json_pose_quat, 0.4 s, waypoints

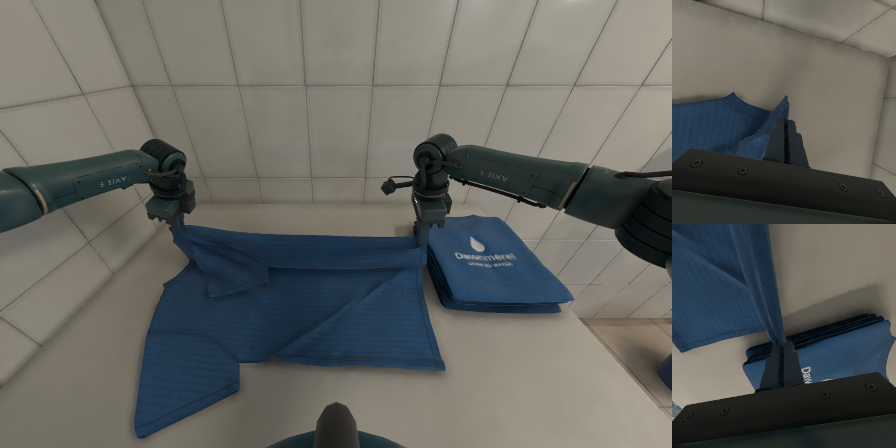R 565 -206 937, 5 -11 -99, 100 -8 5, 4. L 619 412 931, 18 32 -93, 98 -9 16, 3. Base. Head 0 36. Camera 117 0 1302, 81 0 -59, 0 -100 0
{"right": {"position": [0.565, -0.206, 0.937], "rotation": [0.054, 0.734, 0.677, -0.019], "gripper": 0.004}, "left": {"position": [0.619, 0.412, 0.931], "rotation": [0.056, -0.717, -0.671, -0.178], "gripper": 0.003}, "base": [0.000, 0.000, 0.000], "head": [0.001, 0.629]}

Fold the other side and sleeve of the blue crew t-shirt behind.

{"right": {"position": [0.591, -0.205, 0.910], "rotation": [0.051, 0.734, 0.677, -0.022], "gripper": 0.000}, "left": {"position": [0.644, 0.413, 0.904], "rotation": [0.033, -0.718, -0.672, -0.178], "gripper": 0.001}, "head": [0.003, 0.629]}
